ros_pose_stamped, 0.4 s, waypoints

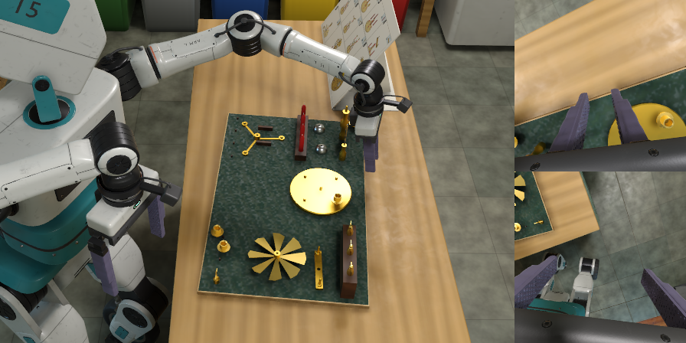R 398 -188 1197, 0 0 -100, 0 -100 0, 128. L 610 480 946, 17 5 -98, 21 -98 -1, 34. Base. Camera 888 -716 2137, -31 62 -72, 88 47 2
right_pose: {position: {x: 0.3982, y: -0.1876, z: 1.1969}, orientation: {x: -1.000, y: 0.001, z: -0.001, w: 0.001}}
right_gripper: {position: 0.1280}
left_pose: {position: {x: 0.6099, y: 0.4798, z: 0.9459}, orientation: {x: -0.991, y: -0.102, z: -0.087, w: 0.015}}
left_gripper: {position: 0.0344}
base: {forward: 0.0000, left: 0.0000, turn_left: 0.000}

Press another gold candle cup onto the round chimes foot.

right_pose: {position: {x: 0.3981, y: -0.1875, z: 1.1971}, orientation: {x: -1.000, y: 0.001, z: -0.001, w: 0.001}}
left_pose: {position: {x: 0.5752, y: 0.5832, z: 0.9419}, orientation: {x: -0.960, y: -0.260, z: -0.101, w: 0.038}}
